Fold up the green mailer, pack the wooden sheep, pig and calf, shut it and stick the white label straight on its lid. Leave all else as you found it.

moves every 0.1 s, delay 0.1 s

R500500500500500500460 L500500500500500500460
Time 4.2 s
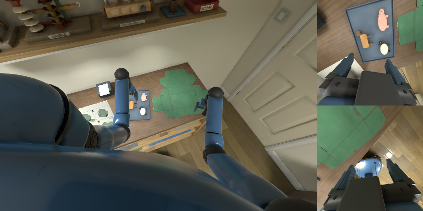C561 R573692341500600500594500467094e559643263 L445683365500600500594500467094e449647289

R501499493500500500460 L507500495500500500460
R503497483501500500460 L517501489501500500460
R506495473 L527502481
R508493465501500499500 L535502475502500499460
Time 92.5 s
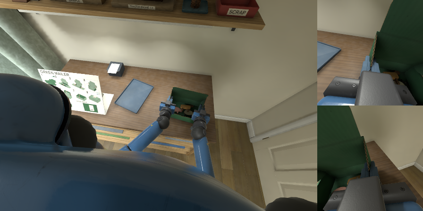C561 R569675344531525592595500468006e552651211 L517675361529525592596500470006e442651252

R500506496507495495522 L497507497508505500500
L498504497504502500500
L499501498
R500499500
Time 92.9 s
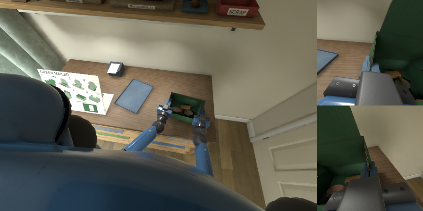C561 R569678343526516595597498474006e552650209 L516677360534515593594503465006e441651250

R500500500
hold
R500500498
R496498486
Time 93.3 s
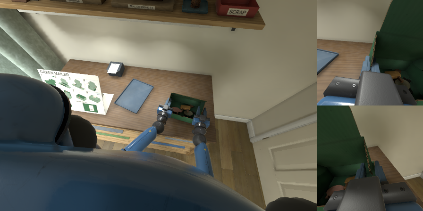C561 R569678342527516595596498473028e552650209 L516678360534515593594503465006e441651250

R493495474500499499472
R494492473497497495500
R497490478494495491500
R499489484494494489500
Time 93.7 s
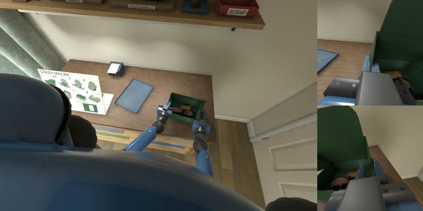C561 R567675333524517595597492477023e552649200 L516677360534515593594503465006e441651250

R501491492494494489500
R503493498494495490500
R504493501495495491500
R503493500495495491500
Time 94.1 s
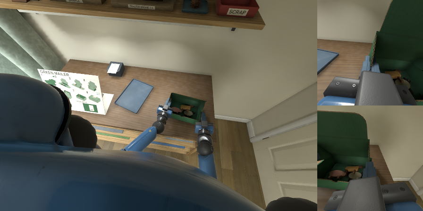C561 R567671330520522595596475486000e550647195 L516677360534515593594503465006e441651250

R503493500494494489500
R504492500492493487500
R505490500492492486500
R505488500491490484500
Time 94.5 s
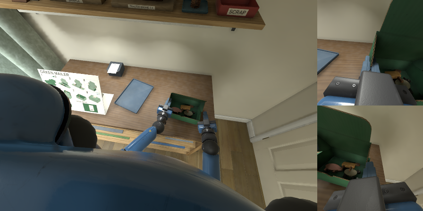C561 R569668329515529595591459498000e548647195 L516677360534515593594503465006e441651250

R506487500489489480500
R508485499487488478500
R509485499486488477500
R509483501487487477500
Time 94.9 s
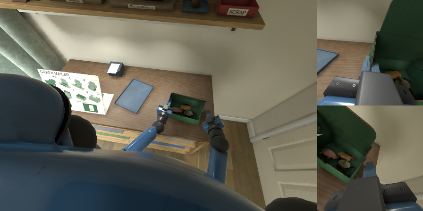C561 R572662329510541591573435522000e545648199 L516677360534515593594503465006e441651250

R510482503487488478500
R510478507486489478500
R510472515487491479500
R509467524488494482500
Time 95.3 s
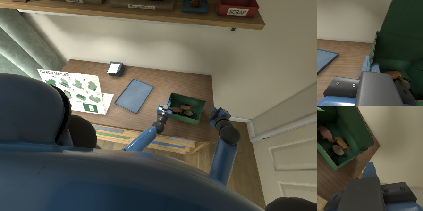C561 R577653331511555583542422546000e548651210 L516677360534515593594503465006e441651250

R508465531490497485500
R501466534491499488500
R488471533492500491500
R473480529493500494500
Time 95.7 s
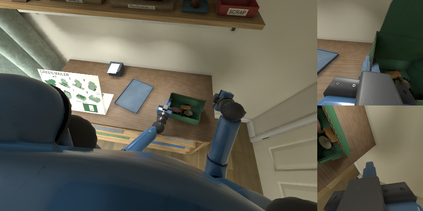C561 R577637346521564574522423560000e555650242 L516677360534515593594503465006e441651250

R459492521494500498500
R451501516495500501500
R449504513496500501500
R453504511497500501500
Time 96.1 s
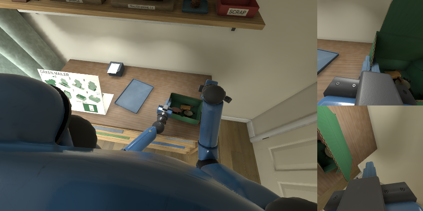C561 R560635354522569569521428566000e551647252 L516677360534515593594503465006e441651250

R463503509497499502500
R476503506
R489501503
R497500501500500500500
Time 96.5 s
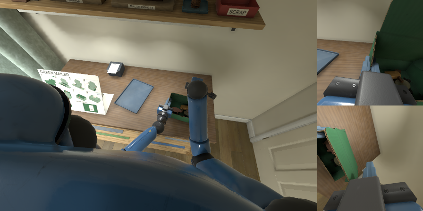C561 R546637357521572566522430568000e546645258 L516677360534515593594503465006e441651250

hold
hold
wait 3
R501501501
hold
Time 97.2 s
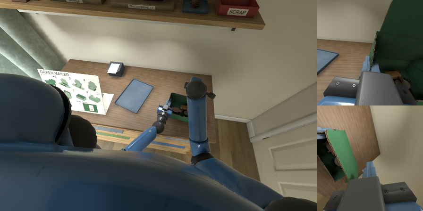C561 R546637357521572566522430568000e545645258 L516677360534515593594503465006e441651250

R500500500
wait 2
R498506495496500501500
R496514488492500503500
R494518483490500503500
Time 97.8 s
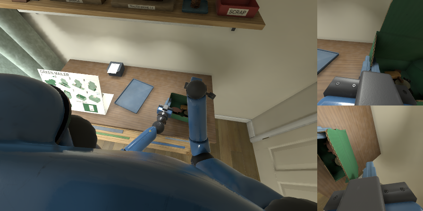C561 R545638356521573565522432570000e545645258 L516677360534515593594503465006e441651250

R494519480491500503530
R493519481493500503500
R495519483495500502540
R497519491495500501540
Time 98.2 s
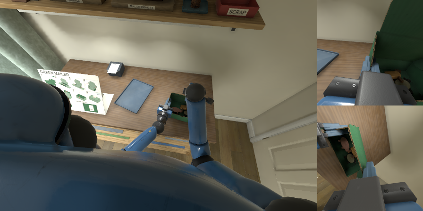C561 R543646349517582555525443578000e546646254 L516677360534515593594503465006e441651250

R501521500492500502540
R502527504489500503531
R502528506490500503500
R502527506491500503500
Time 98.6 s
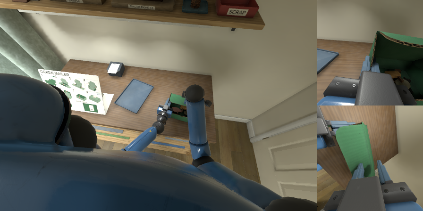C561 R542654347515588546527452583048e546646255 L516678360534515593594503465006e441651250

R503524507492500503500
R502514503495500502500
R500502498 L500499500500500500520
R499495496500500500500
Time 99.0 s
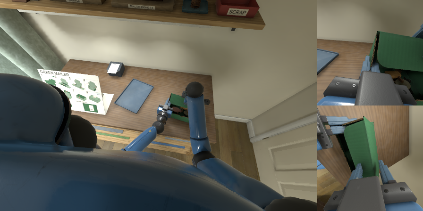C561 R543662349511593536529462588050e547645258 L516678360534515593594503465006e441651250

R499493495
R499495496
R500498499
L496499490
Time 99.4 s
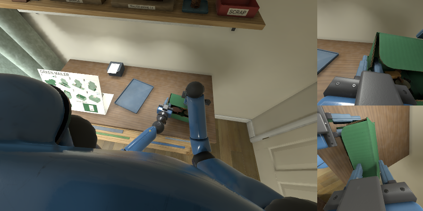C561 R542660347511593536529463588050e547645258 L516677360534515593594503465026e441651250

L492497479
L489496474497500501500
L487496475494500502540
L487498483491500503540
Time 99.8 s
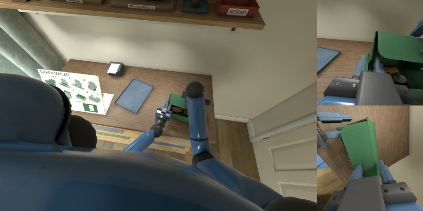C561 R542660347511593536529463588050e547645258 L512676351534519592594502465026e433649244

L489500494487500505540
L491501501484499506540
L492503503482500506534
L491504504480501507500
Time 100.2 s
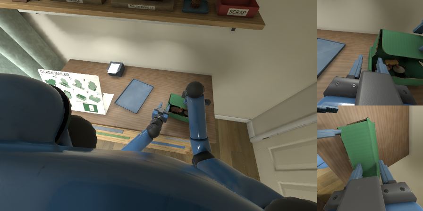C561 R542659347511593536529463588050e547645258 L508676348532536588594502465050e432648242

L492503505478503508500
L494504507478508510500
L496505508479514511520
L499505508484518510500
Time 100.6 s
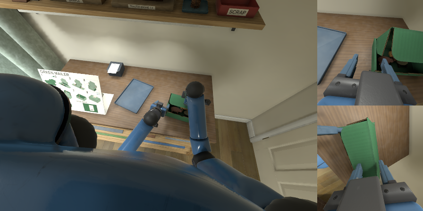C561 R542659347511593536529463588050e547645258 L504678351530565570591502460070e440650245

L502504507489520508500
L503504507492521507500
L504504506494521506500
L504504506496521505500
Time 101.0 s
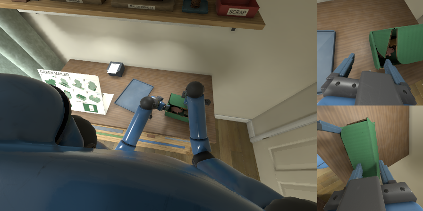C561 R542660347511593536529463588050e547645258 L504679354537580546576503434090e449652256

L505504506497521504500
L505504506498521504500
L505504506499521504500
L505503506499522503500
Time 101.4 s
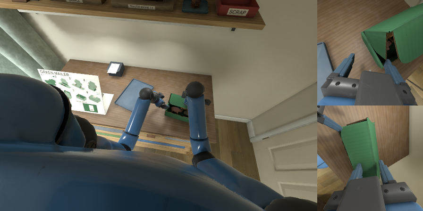C561 R542660347511593536529463588050e547645258 L506681357545585527547503412090e454651269

L505503506499522503500
L505504506499521503500
L505504505499521503500
L505503505499521503500
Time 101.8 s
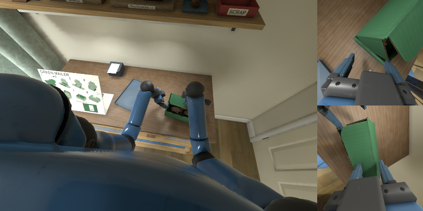C561 R542659347511593536529463588050e547645258 L508683359547587512520503402090e456650278

L504503506498521503500
L504504506498522503500
L503503506499520503500
L503502504500516502500
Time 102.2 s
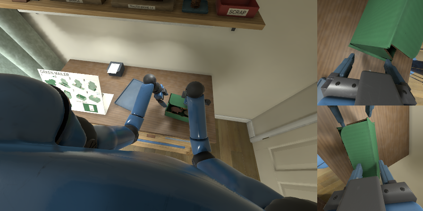C561 R542659347511593536529463588050e547645258 L510685362544590493482501402090e461645292

L502502503500511502500
L501501501500505501500
hold
L500500500500500500500
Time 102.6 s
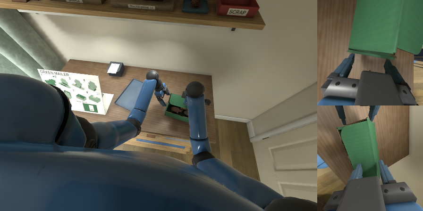C561 R542660347511593536529463588050e547645258 L511685363541590487469500405090e462644295

hold
hold
L502505500
L503511499
L503512499
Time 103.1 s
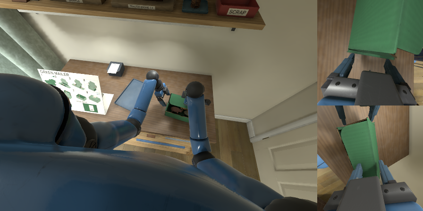C561 R542660347511593536529463588050e547645258 L511686363541590487469500405090e462644295

R501502500500500500496 L502510499
R501509500 L501510500
R501518500 L500511500
R501523500499500500500 L500512500
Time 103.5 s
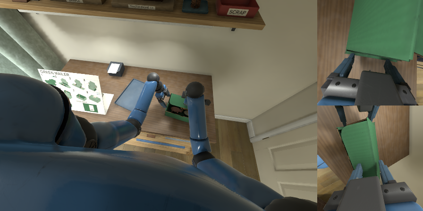C561 R542661347511593536529463588050e547645258 L512690363541590487469500405090e463644296

R501524501
R501525500
R501524499
R500523499502500499500
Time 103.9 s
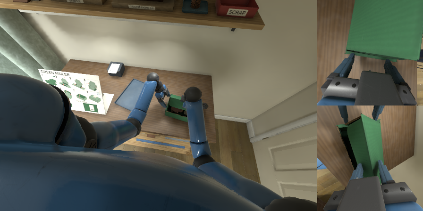C560 R542670346511593535529464589046e548647254 L512690363542590486469500405090e463644297

R499524497503500499500
R498523496504499499500
R498522495503499499500
R498522493501500500500
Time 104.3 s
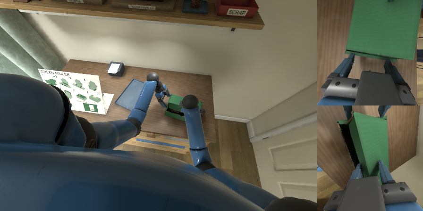C560 R542678344513591540528459587048e548649247 L512690364542590486469500405090e463643297

R497520491499500500522
R496516488499500500500
R495513485
R496513489 L500512500501499503500
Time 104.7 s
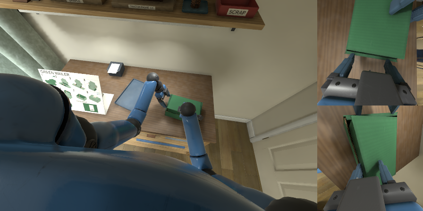C561 R540686338513590541528457586053e549651238 L512690363542590486469500405090e462644296

R498516495
R499516499
R500515500
R500513501
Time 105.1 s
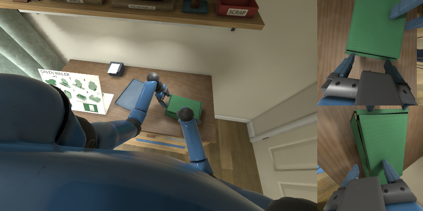C560 R539691336513590541527457586070e550651236 L512690363542590486469500405090e463644296

R500511501
R500508501
hold
hold
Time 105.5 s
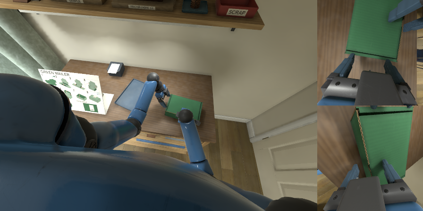C560 R539693336513590542527455585071e550651235 L512690364542590487469500405090e463643297

R500494501 L498497501500496503500
R501481501497500501460 L495482502500490504471
R504470506497500503460 L489471509501480503500
R508469508496499505460 L480471512501472503500
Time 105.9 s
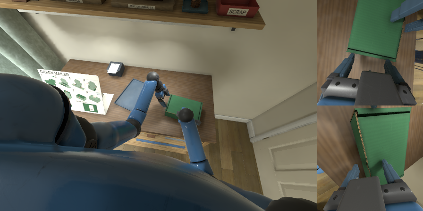C561 R539688335513591540528458586070e549651235 L510684363540591490480499402090e461644293

R511478511495499506460 L475480516501468502500
R513489514494499507460 L474490518502466500500
R515495516493499508460 L473496520502466500500
R515496516493499508465 L473497521501466500500
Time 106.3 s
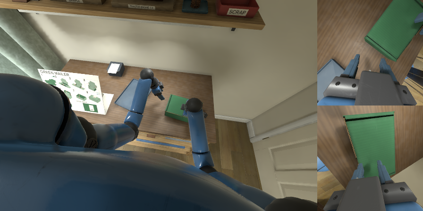C561 R544680341503594533530468590030e550649248 L500677371538592512529501404061e458646290

R515497516494499508500 L472497520502466500500
R515497515494499507500 L472497519502466500500
R515496514494499507500 L471496518502466499500
R515495515494499508500 L470496518503466499500
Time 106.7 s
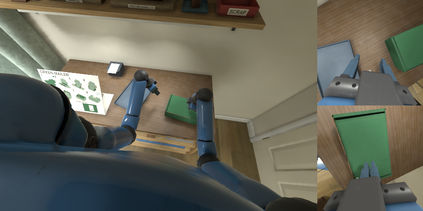C561 R551679348491597523532481593000e554645259 L487676379527591531573502431061e456647286

R515495515494499508500 L470497519503466498500
R515496515494499507500 L469498520504467496500
R512497513495499506500 L468498521505467495500
R509497509496499505500 L468498521506467494500
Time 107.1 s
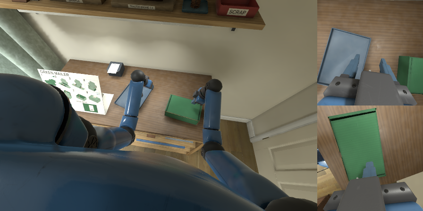C561 R557677354479597514532493595000e559639270 L473674388511588546597500476061e454648286

R505498504 L467498521508467493500
L466498521509468492500
L466498521511469491500
L466498522513470490500
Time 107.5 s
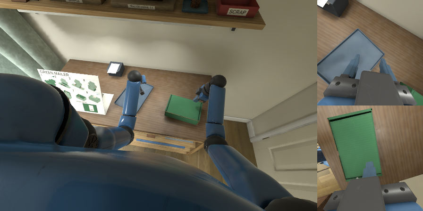C561 R559676356476596511531497595000e560637272 L460674396497583556598491519061e453647287

L466500522514471490500
L466500523515471489500
L465500523516472489500
L464500522516472489500
